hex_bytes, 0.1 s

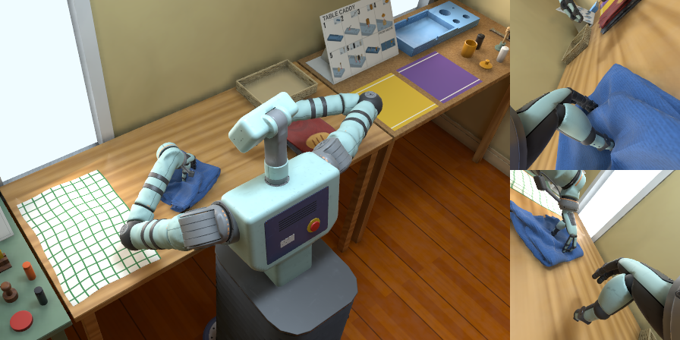R 47 1369 1422, -17 98 6, -94 -18 30, 59, tips 12 3 105, 18 75 106, 3 76 105. L -157 1471 1339, 0 100 2, -38 1 -93, 60, tips 11 -6 106, 18 -76 108, 3 -79 105. Base. Camera 1491, 4 73 68, 100 -6 0

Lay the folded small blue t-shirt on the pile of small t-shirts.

8008008008008008004368008008008008008008008008008037F97FF80A8027C045C7FD8178018007EE7F7800800800800800800
